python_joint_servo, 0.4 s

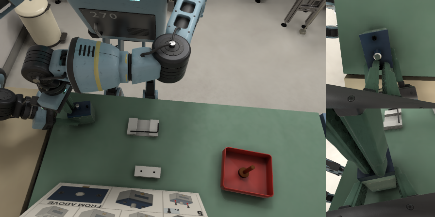R joints 91 50 -79 102 125 -58 -70, 451 -106 31, -19 80 -57, 97 24 0, 48. L joints 116 -6 -88 78 90 -93 164, 452 -110 84, 2 1 -100, 98 -17 2, 8. Torso joints 433. Base. Camera 768 176 740, -46 1 -89, -7 100 5
right.servo_j([1.581, 0.879, -1.379, 1.778, 2.177, -1.012, -1.224])
right.gripper.move(0.048)
left.servo_j([2.018, -0.099, -1.532, 1.360, 1.575, -1.623, 2.855])
left.gripper.move(0.008)
torso.move(0.433)
base.move(0.000, 0.000, 0.000)

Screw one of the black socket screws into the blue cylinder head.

right.servo_j([1.580, 0.880, -1.378, 1.777, 2.178, -1.010, -1.228])
right.gripper.move(0.038)
left.servo_j([2.018, -0.104, -1.531, 1.352, 1.580, -1.630, 2.844])
left.gripper.move(0.006)
